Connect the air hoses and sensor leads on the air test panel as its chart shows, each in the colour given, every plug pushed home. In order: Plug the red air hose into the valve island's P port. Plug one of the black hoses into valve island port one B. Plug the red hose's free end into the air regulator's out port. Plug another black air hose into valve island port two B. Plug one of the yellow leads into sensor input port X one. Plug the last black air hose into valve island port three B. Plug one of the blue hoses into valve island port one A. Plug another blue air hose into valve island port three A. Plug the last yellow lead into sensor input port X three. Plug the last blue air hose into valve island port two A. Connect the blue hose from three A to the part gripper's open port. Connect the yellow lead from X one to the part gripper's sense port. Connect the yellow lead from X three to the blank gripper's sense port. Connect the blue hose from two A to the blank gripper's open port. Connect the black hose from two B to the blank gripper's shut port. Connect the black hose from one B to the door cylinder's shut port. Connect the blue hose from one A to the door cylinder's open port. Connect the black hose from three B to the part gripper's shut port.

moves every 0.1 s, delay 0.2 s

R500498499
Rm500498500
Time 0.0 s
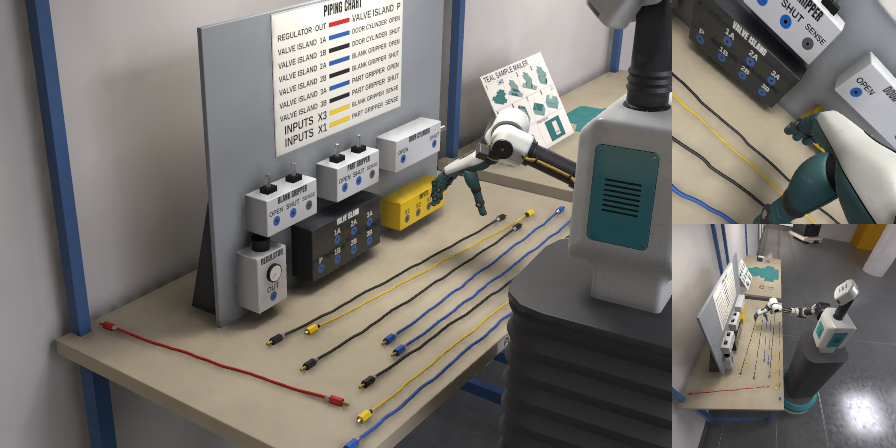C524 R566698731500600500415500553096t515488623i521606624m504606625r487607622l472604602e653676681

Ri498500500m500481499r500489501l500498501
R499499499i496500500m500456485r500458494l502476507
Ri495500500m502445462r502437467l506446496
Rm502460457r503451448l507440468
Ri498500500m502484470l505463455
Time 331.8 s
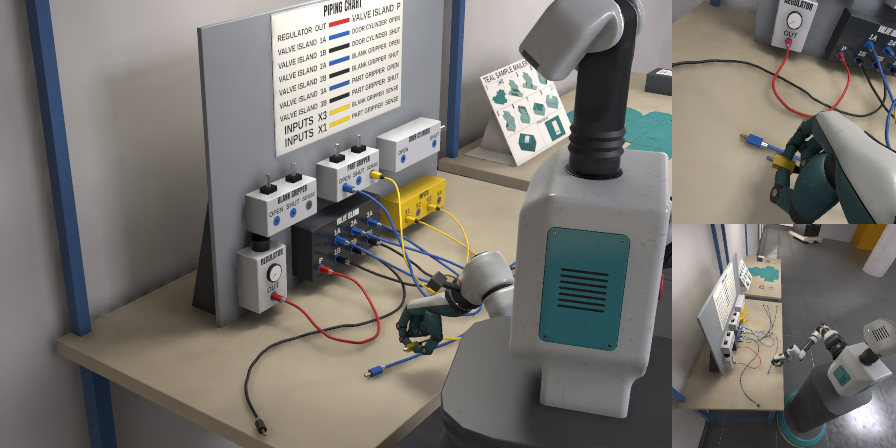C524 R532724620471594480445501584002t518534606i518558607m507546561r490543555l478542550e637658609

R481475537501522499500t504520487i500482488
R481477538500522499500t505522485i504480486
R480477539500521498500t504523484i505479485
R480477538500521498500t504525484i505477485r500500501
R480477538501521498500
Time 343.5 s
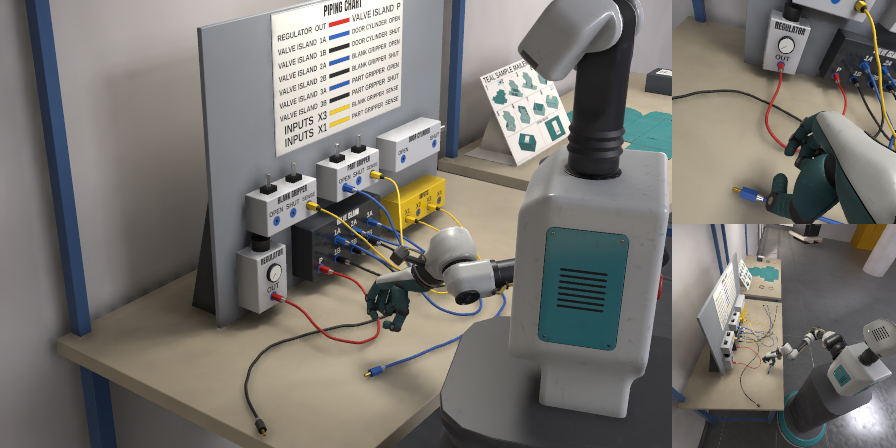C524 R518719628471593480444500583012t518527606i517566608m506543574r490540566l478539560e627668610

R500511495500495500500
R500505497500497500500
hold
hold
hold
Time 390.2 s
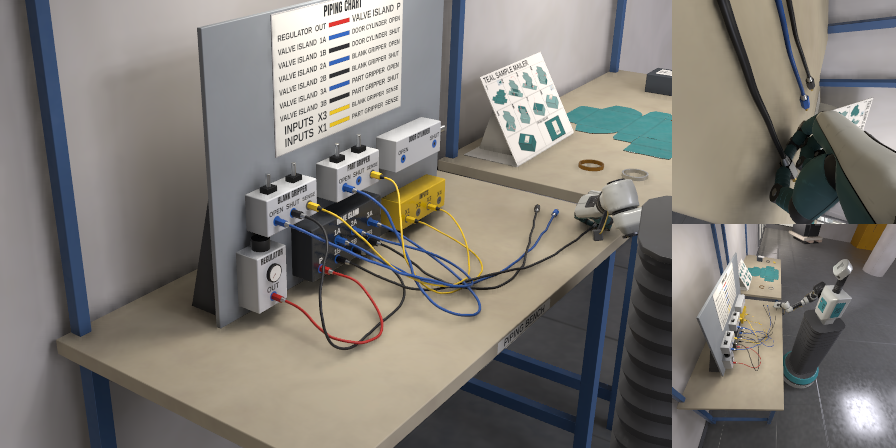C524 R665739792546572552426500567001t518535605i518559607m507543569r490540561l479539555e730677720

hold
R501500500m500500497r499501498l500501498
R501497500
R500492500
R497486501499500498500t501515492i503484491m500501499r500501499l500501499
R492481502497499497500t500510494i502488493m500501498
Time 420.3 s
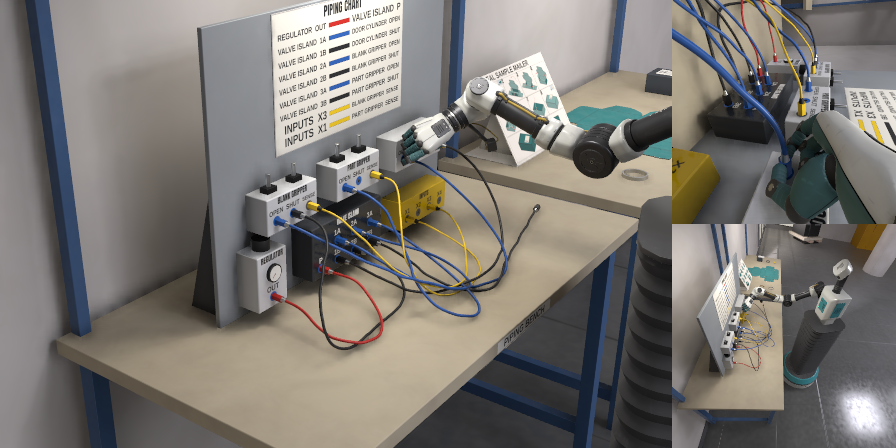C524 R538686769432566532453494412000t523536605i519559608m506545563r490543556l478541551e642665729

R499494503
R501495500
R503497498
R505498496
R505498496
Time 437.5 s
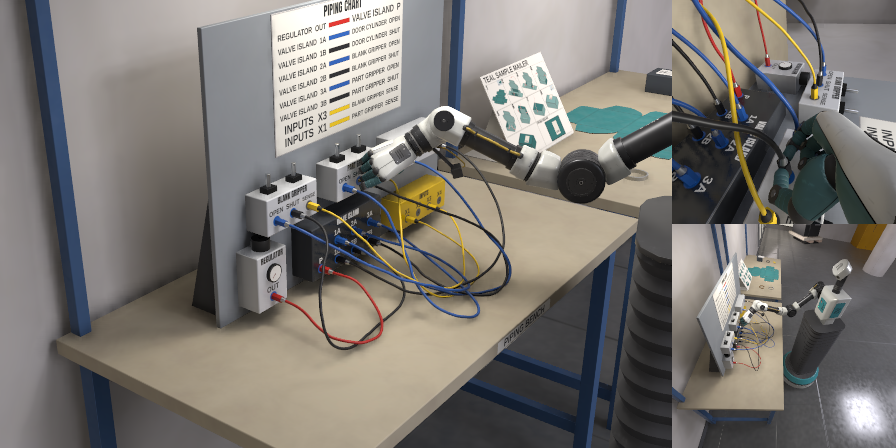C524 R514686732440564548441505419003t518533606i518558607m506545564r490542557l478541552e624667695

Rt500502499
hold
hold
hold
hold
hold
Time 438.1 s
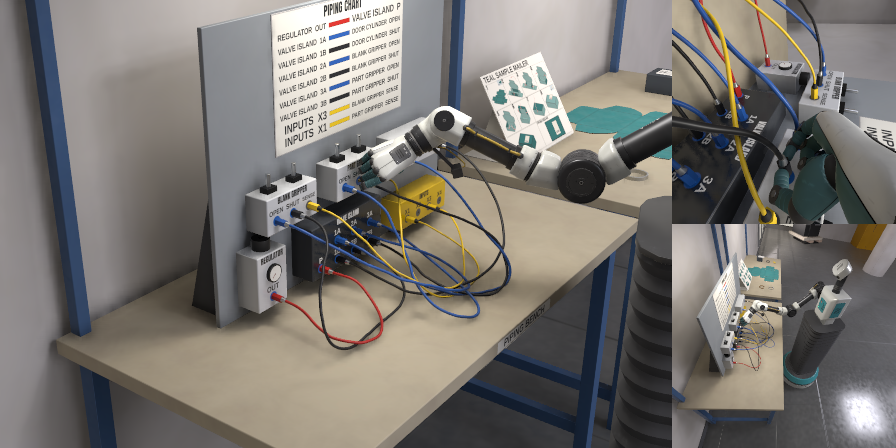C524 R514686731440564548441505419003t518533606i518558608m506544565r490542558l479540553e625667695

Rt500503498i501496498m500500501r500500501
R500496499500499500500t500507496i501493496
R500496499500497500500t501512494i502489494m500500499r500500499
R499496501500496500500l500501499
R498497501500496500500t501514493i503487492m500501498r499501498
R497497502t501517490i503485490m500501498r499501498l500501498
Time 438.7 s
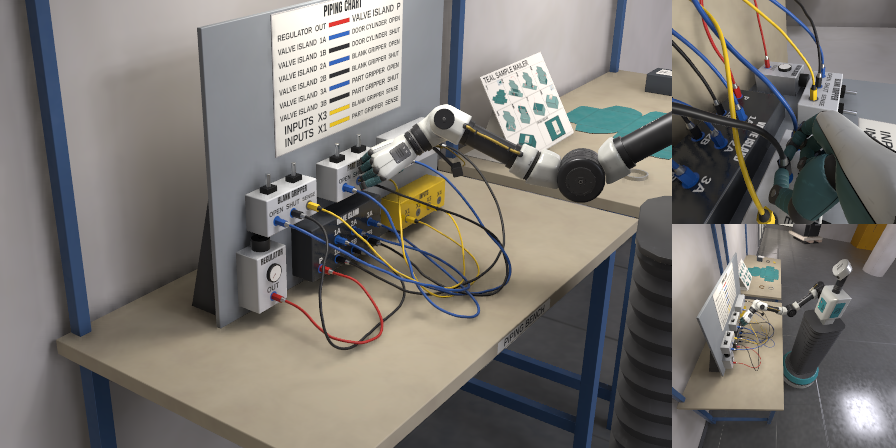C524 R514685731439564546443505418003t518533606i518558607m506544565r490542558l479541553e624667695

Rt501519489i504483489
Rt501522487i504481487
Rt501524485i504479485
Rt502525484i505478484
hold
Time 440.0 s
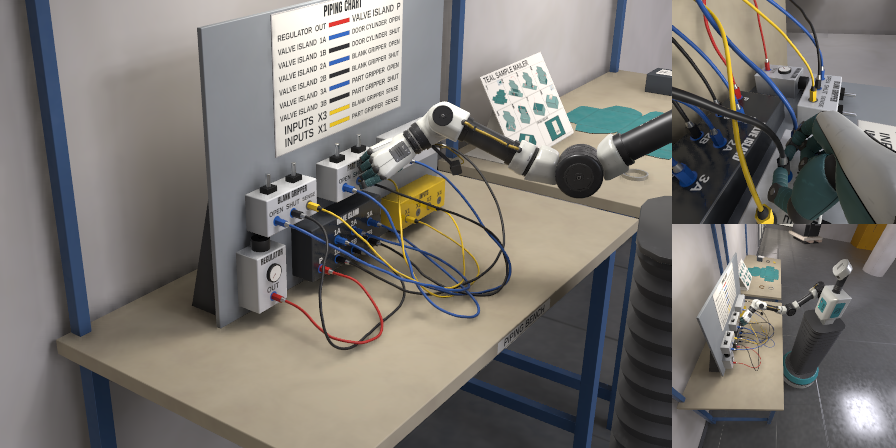C524 R513685732437564544446505416003t520534607i518558608m506545563r490543556l478542551e624665697

R494497504501499500500
R493496505
R492497506501499500500
R492496506500499501500
R492497506500499501500
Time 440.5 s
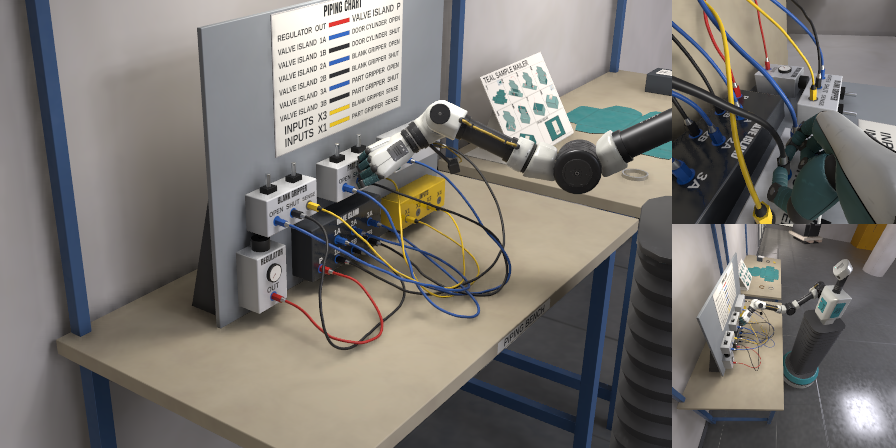C524 R512685733437564544447505416002t520534606i518558608m506545563r490543556l478542551e622663698

R492496506500499501500
R493496505501499500500
hold
hold
R498496502500500501500
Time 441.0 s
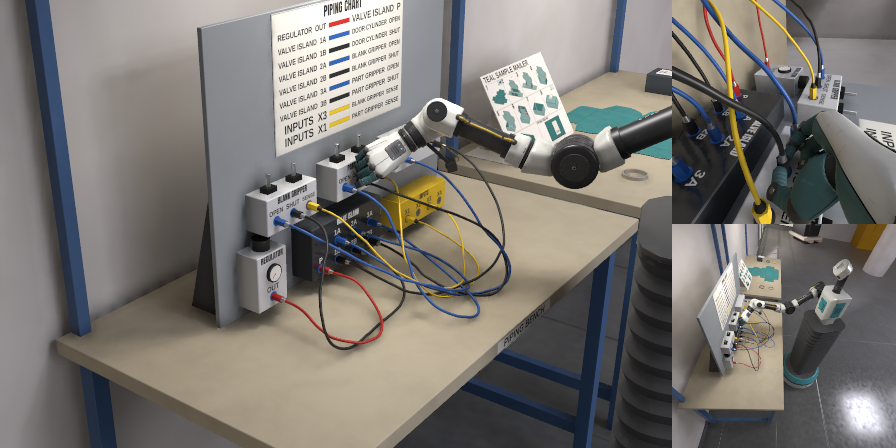C524 R511685734436565542448505415002t521534606i518558607m506545563r490543556l478542551e621661700

R500497500
R503498499
R505498497
R505498497
Rt500522484i505478484m500500499r500500499
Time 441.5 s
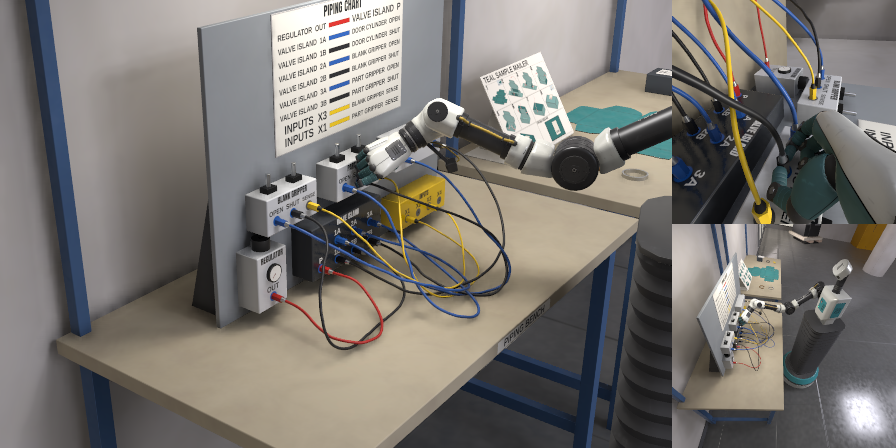C524 R511685734436564542448505414002t521534607i518558608m506545563r490543556l478542551e622662700

Rt501523483i505478483
Rt501524482i505477482
hold
R502497498i505477482
hold
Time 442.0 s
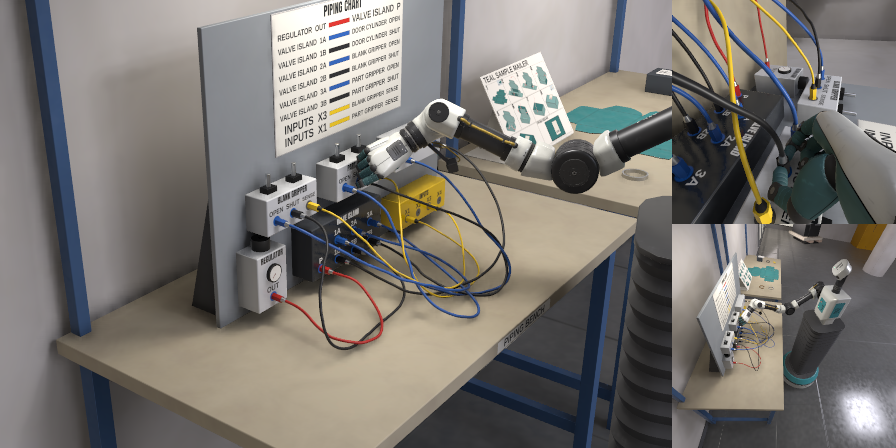C524 R511685734436564542448505414002t520535607i519558608m506545562r490543556l478542551e623663699

hold
hold
Rt501516490i503485490
Rt500503499i500497499
Rt500498500i500502500
Rt500496500i500504500
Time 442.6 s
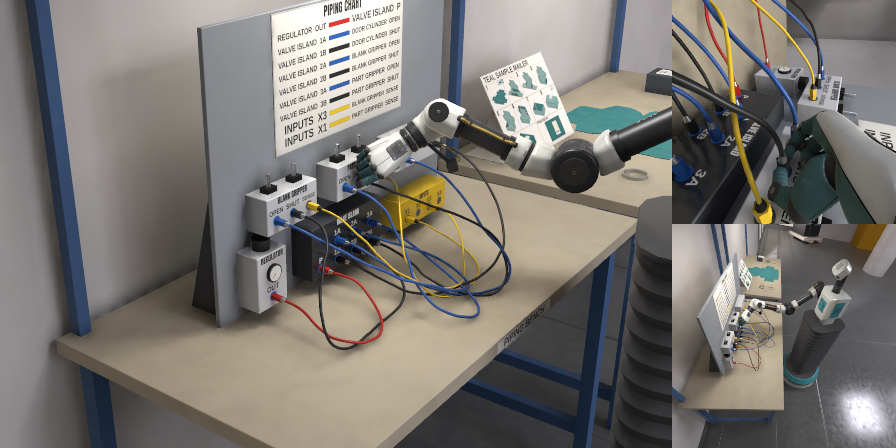C524 R511685733436564542449505414002t520535607i518559608m506545562r490543556l478542551e623663699

Rt500493499i500508499m500499502r500499501l500499501
Rt498494500i499507499m500499506r500499502
Rt498497500i499504500m500500507r500498506l501498505
Rt498498500i499500500m500500506r500499504l501499504
R501498499t498499500i500499500m500500505l501498504
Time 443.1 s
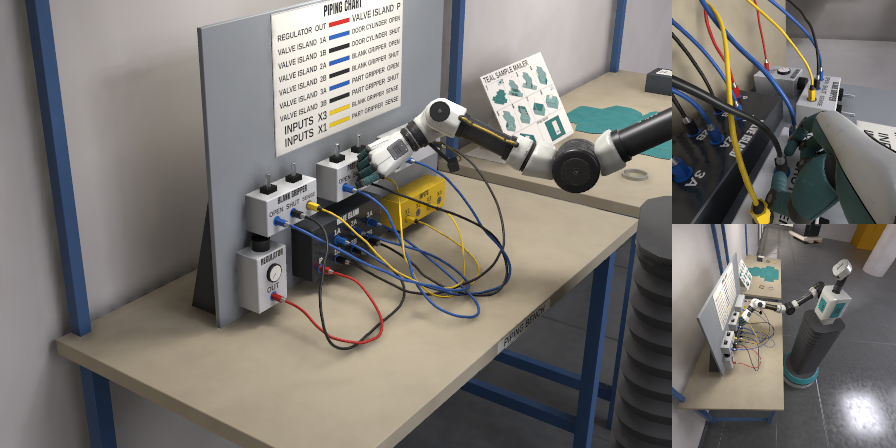C524 R512685733436564542448505414012t519528607i518567608m506544566r490542557l478541552e623663699

R504496497m500499505r500500502l500500504
R507491495l500500504
R510485492r500500502l500500502
R513479489t501500500r500500502l501500501
R518474484r500500502
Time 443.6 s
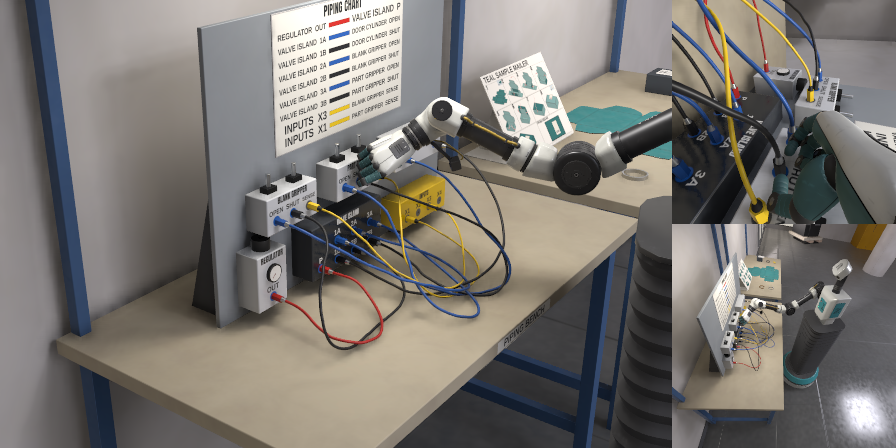C524 R513683733436564542448505414012t517527607i517566608m506543574r490541563l478539559e623664699

R523472481r500500502
R528471478r500500502
R530472476
R531472474
R530474475
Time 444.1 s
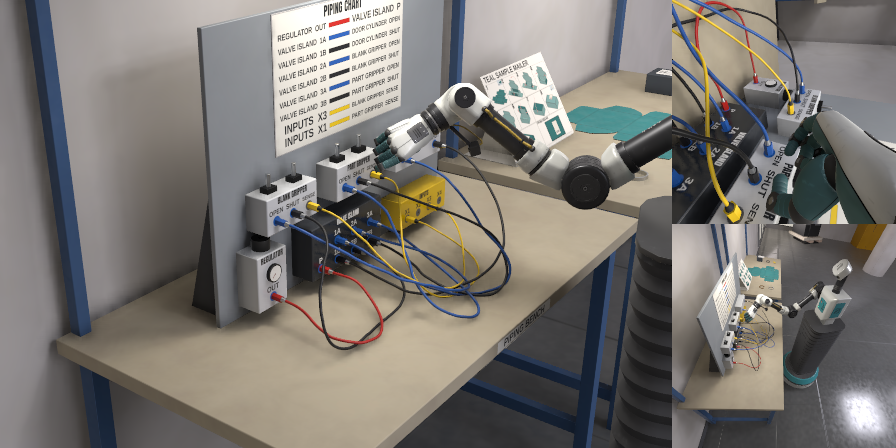C524 R523671725436564542448505414012t518527607i517566608m506543574r490541566l479539559e626670694

R528477478
R522482482
R516487487
R510491491
R505495495
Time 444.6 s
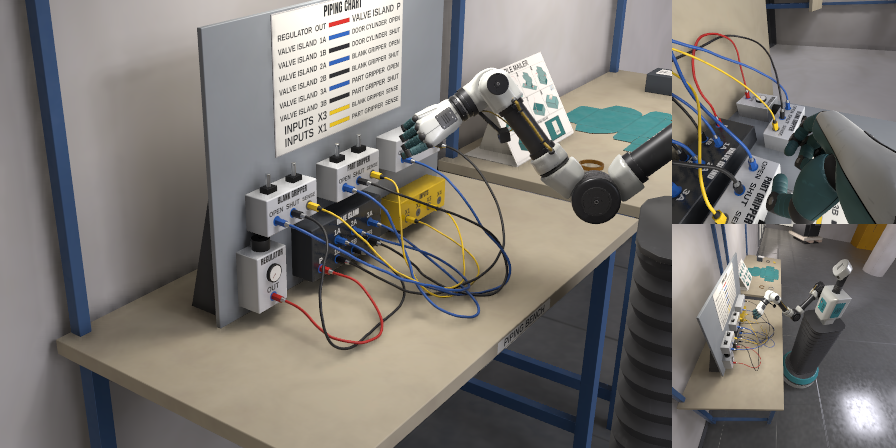C524 R536661715436564542448505414012t518527607i517566608m506543574r490541566l479539559e629674684

hold
hold
hold
hold
hold
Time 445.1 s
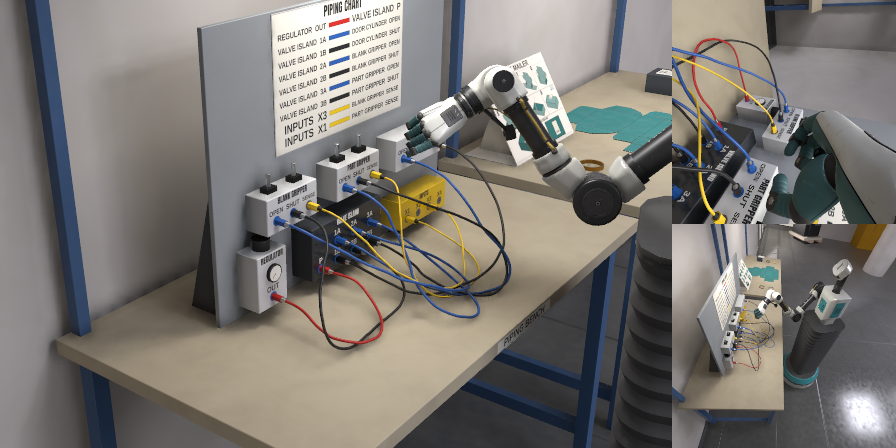C524 R538660714436564542448505414012t518527607i517566608m506543574r490541566l479539559e629674682

hold
hold
hold
hold
hold
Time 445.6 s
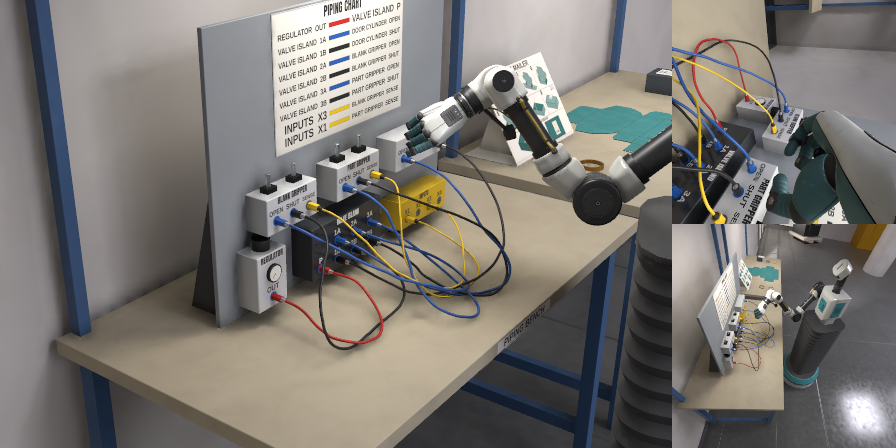C524 R538660714436564542448505414012t518527607i517566608m506543574r490541566l479539559e629674682

done
